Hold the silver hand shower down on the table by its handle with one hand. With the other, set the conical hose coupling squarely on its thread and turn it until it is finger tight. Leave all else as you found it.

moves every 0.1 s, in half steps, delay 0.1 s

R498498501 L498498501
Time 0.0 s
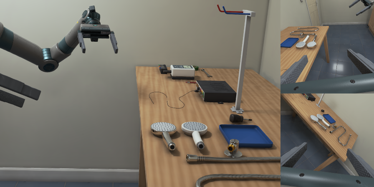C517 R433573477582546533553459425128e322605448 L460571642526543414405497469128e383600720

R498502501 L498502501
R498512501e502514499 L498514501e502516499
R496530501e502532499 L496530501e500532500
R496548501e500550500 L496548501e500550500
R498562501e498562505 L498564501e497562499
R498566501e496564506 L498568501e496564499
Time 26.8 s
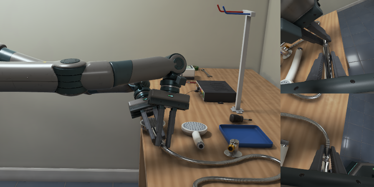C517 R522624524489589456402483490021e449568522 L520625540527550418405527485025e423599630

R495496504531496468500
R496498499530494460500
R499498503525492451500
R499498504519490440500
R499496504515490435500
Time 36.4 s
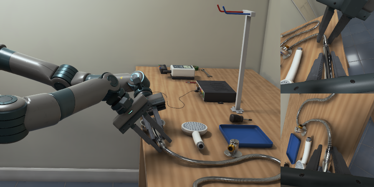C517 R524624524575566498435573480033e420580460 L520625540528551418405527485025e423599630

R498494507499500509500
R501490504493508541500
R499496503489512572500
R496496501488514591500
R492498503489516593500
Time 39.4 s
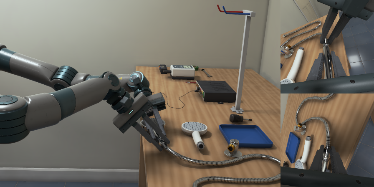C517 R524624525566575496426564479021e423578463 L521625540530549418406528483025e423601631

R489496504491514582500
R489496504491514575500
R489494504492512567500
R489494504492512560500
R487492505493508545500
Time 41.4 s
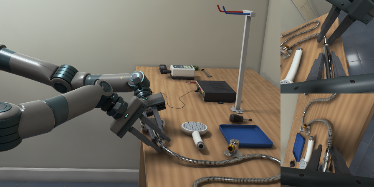C517 R524623525580560501442579480033e417583458 L520625540528551418405527485025e424599630

R501492504493508547500
R499496503489512576500
R494498502488516591500
R492498503489516595500
R489496504489516589500
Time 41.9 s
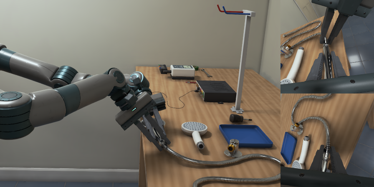C517 R524624524560580495421558479021e426576466 L521625540530549418406528483025e423601631

R489496504490514580500
R487494505489512572500
R487494505492512562500
R487494505494510549500
R487492507495508534500
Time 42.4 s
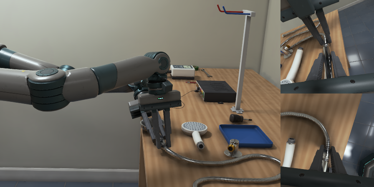C517 R523625524509599486401507485021e442568494 L521625540529550418405528484025e423600630

R489492506497504520500
hold
hold
hold
hold
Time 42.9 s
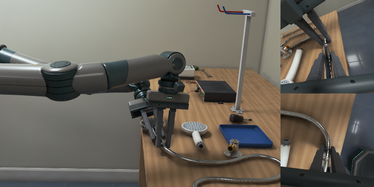C517 R522625524494598483401492488021e446566506 L520625540527550418405527485025e423600630

hold
R495494504504498486512
R497494503504496471500
R496494501506494457500
R497498499508492446500
R499498503509490437500
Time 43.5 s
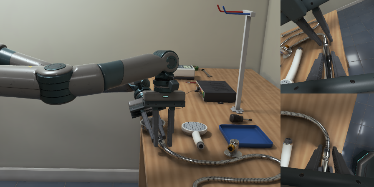C517 R522624525505599484401503486033e443567497 L520625540527551418405527485025e423599630

R501496504511488430500
R504494505514486419500
R504494505516484407500e402554363
R503490508517482405500
R499488509515482412500
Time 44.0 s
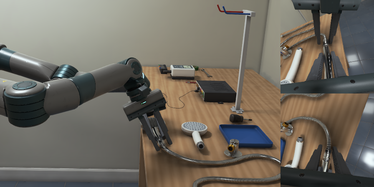C517 R524624524551585491415549481033e429574470 L520625540527550418405527485025e423599630

R496486512512484432500
R498488511508490457467
R498492507502496489500
R502490506497502522500e525476523
R501494504492508554500e559454558
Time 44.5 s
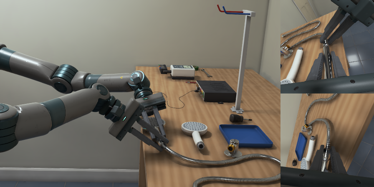C517 R524624525582558501444580480021e416583457 L520625540528550418405527484025e423599630

R499496503488514581500
R494498502489516593500
R491496503489516593500
R489496504490516586500
R487494505491514577500
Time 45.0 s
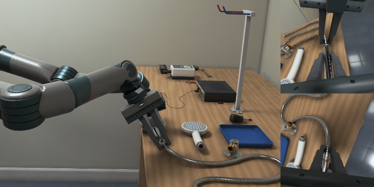C517 R524624524546588492412544480021e430573472 L521625540530549418406528483025e423601631

R487494505493512568500
R487494505492512560500
R487492507493510547500
R487492507496506531512
R489492506499502509500
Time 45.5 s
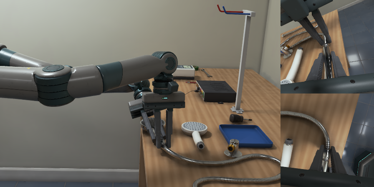C517 R523625524501599484401499486021e444567500 L520625540528550418405528484025e423600630

R491494503503498484500
R494496500504496464500
R497496499507492449500
R501496502508490440500
R501496504510488433500
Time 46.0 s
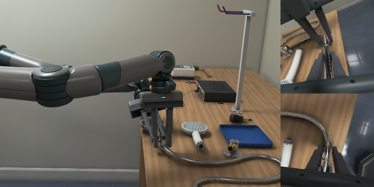C517 R522624524510598485401508486033e441568493 L520625540528551418405527485025e424599630

R502494506513486423500
R504492505515484410500
R503492508516484403500
R501488508516484409500
R498486511514484425500
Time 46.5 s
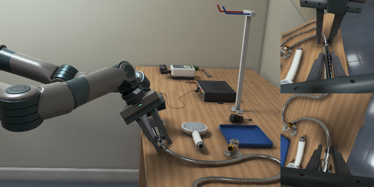C517 R524624524559580493420557480033e426576466 L520625540528550418405527485025e424599630

R498486511510488450500
R497490510503494478467e481510481
R500494506498500513500
R501496502493508545500
R501496502490512574500e579450584 Le499490490
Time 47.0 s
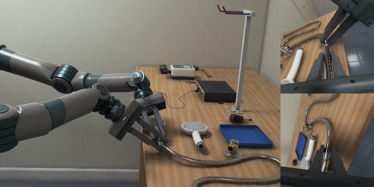C517 R524624525581559501443579480021e417582457 L521625540528550418405527484025e424599630

R496498501488516591500
R492498503489516593500
R489498504489514589500
R489496504490514580500
R489494504491512571500
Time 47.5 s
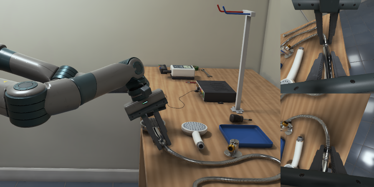C517 R524624525539592490409536481021e433572476 L521625540530550418406528483025e423600630

R489494504491512563500
R487492505493510551500
R487492505494508536500
R489492504497504516512
R491494503501500491500
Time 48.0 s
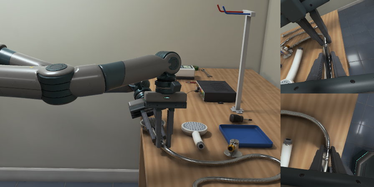C517 R522625525498599484401496487021e445567503 L520625540528550418405528484025e423599630

R494494502504496471500
R496498499507494453500
R498496501509490442500
R501496504510488433500
R502494506512488426500
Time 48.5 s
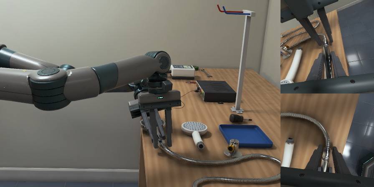C517 R522624525515598485402513485033e440569489 L520625540528551418405527485025e423599630

R504494505514486414500
R504492505515484405500
R501490508516482407500
R498488511514482419500e418560412
R496486512511486441500e444538445
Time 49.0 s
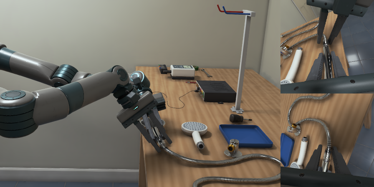C517 R524624524566575495426564480033e424578464 L520625540528551418405527485025e423599630

R497488510506492468467e471518472
R500492506501498502500
R501496502495504534500
R503496501491512565500
R498498501489516589500
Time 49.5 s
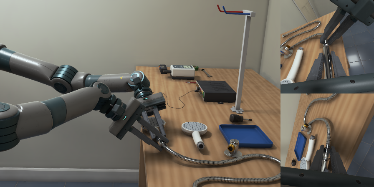C517 R524624525579562501440577479021e418582458 L521625540529549418405528484025e423600630

R494498502487516596500
R491496503489516593500
R489496504490514584500
R486496503490514574500
R486494503492512567500
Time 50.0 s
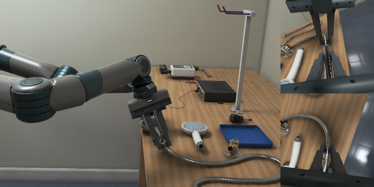C517 R524625525531594489406529482021e435571480 L521625540530550419406528483025e423600630

R487494505494510553500
R487492505495508540500
R489492504496504525500
hold
hold
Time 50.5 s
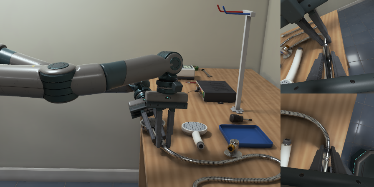C517 R522625525496599484401494487021e445567504 L520625540528550418405527485025e423599630

hold
R495494504501500502500
hold
hold
hold
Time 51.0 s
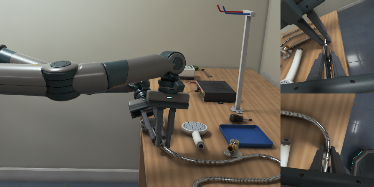C517 R522625525494598483401491488021e446566507 L520625540528550418405527485025e423600630

R496494501504498486512
R496494501504494471500
R496496499506492457500
R497498499508490446500
R499500503509490437500
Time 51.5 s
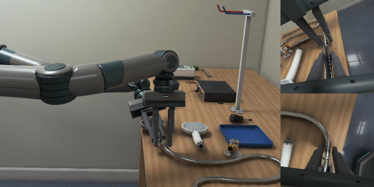C517 R522624525505599484401503486033e443567497 L520625540528551418405527485025e423599630

R502496506511488430500e429530366
R504494505514486419500
R504494505516484407500
R502492506517484405500
R499488509515482412500
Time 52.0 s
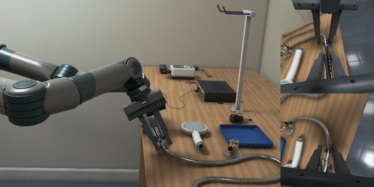C517 R524624524551585491415549481033e429573470 L520625540527550418405527485025e423599630

R498486511512486432500
R498488511508490457467
R499492509502496489500e494504494
R499494504497502522500e525472523
R501492502492508554500
